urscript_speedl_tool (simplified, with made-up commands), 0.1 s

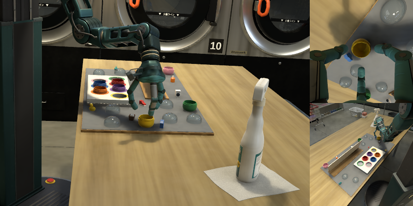R 14 482 1432, 0 100 0, -29 0 96, 65, tips 0 -41 153, 35 20 153, -35 20 152. Base. Camera 560, 2 31 95, 100 -8 0

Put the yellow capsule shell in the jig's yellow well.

speedl(in_tool([0.002, -0.001, 0.049, 0.00, 0.00, 0.00]), a=5)
rq_move(142)
set_thumb([0.000, 0.000, 0.000])
set_index([0.000, 0.000, 0.000])
set_middle([0.000, 0.000, 0.000])
set_base([0.000, 0.000, 0.00])
